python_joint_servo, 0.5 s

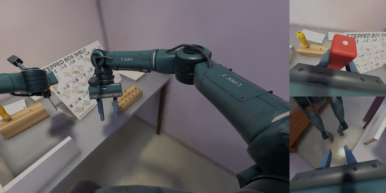R joints 87 10 -98 59 -58 98 -118, 458 -30 186, -54 13 -83, 24 97 0, 40. L joints 104 25 -123 84 -139 63 104, 682 201 244, 80 29 -53, 35 -94 1, 42. Torso joints 405. Base. Head -22 42. Camera 107 -31 579, 69 -28 -67, -37 -93 0
right.servo_j([1.523, 0.183, -1.705, 1.026, -1.018, 1.707, -2.061])
right.gripper.move(0.040)
left.servo_j([1.810, 0.435, -2.152, 1.474, -2.424, 1.091, 1.823])
left.gripper.move(0.042)
torso.move(0.405)
base.move(0.000, 0.000, 0.000)
head.move(-0.382, 0.733)

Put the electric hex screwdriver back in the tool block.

right.servo_j([1.523, 0.185, -1.705, 1.029, -1.018, 1.706, -2.060])
left.servo_j([1.771, 0.501, -2.195, 1.195, -2.354, 0.895, 1.671])
left.gripper.move(0.032)
